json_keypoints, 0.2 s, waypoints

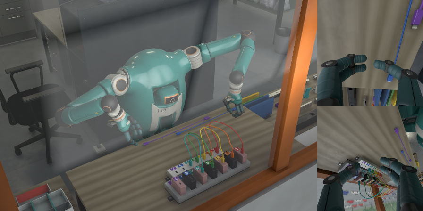R 368 -321 200, 9 42 -90, -75 63 21, 46, tips 0 -32 146, 12 31 146, -12 31 147. L 329 304 49, 0 0 -100, -100 -2 0, 14, tips 0 16 129, 12 -15 130, -12 -15 131. Base. Camera 1536 -898 1233, -71 43 -55, 54 84 -4
{"right": {"points": [356.7, -370.8, 308.0, 392.6, -341.2, 192.6, 343.5, -299.9, 206.6], "thumb": [0.0, -31.9, 145.6], "index": [11.5, 31.0, 146.4], "middle": [-11.5, 30.8, 146.8]}, "left": {"points": [328.4, 304.0, 168.7, 311.6, 303.7, 48.6, 345.5, 304.4, 48.7], "thumb": [0.0, 16.0, 129.3], "index": [11.5, -14.9, 130.5], "middle": [-11.5, -15.0, 130.8]}, "base": [0.0, 0.0, 0.000]}

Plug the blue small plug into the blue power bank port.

{"right": {"points": [356.7, -370.6, 307.8, 392.7, -341.1, 192.4, 343.5, -299.5, 206.5], "thumb": [0.0, -32.5, 145.6], "index": [11.5, 30.5, 146.4], "middle": [-11.5, 30.9, 146.7]}, "left": {"points": [328.4, 304.1, 168.7, 311.6, 303.7, 48.6, 345.5, 304.5, 48.7], "thumb": [0.0, 16.0, 129.1], "index": [11.5, -14.6, 130.7], "middle": [-11.5, -15.2, 131.0]}, "base": [-4.2, -3.0, 0.000]}
